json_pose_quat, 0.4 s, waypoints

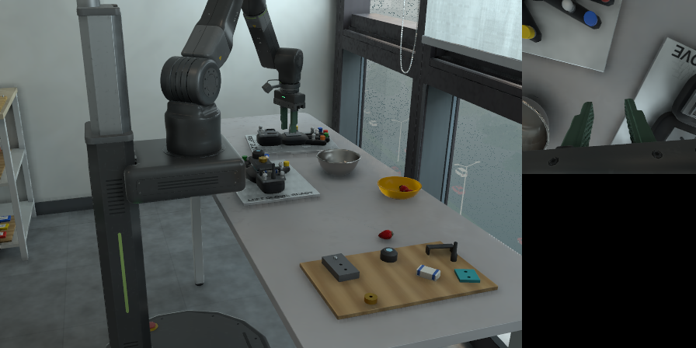R 430 304 119, 0 1 -100, -34 94 1, 37. Base. Camera -165 -1411 637, 26 90 -35, 96 -28 0
{"arm": {"position": [0.430, 0.304, 0.119], "rotation": [0.001, 0.175, -0.985, -0.004], "gripper": 0.037}, "base": [0.000, 0.000, 0.000]}

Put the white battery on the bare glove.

{"arm": {"position": [0.467, 0.154, 0.117], "rotation": [0.000, 0.062, -0.998, 0.002]}}
